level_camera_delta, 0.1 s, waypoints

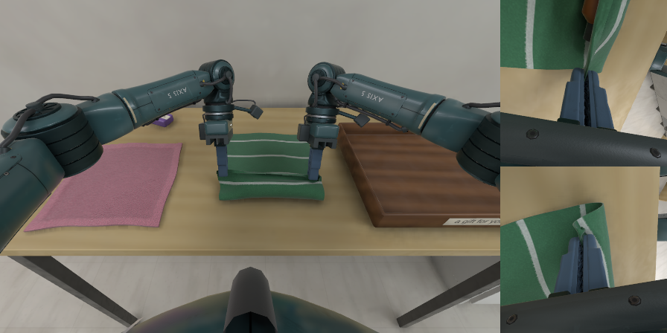R 147 393 374, -6 88 -47, -1 -47 -88, 2. L -64 392 383, 4 88 -47, -1 -47 -88, 2. Base. Head 0 45. Camera 444, 0 70 71, 100 0 0

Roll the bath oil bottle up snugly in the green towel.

R501513513497500500498 L500512513497500500498 B499500500 E501500
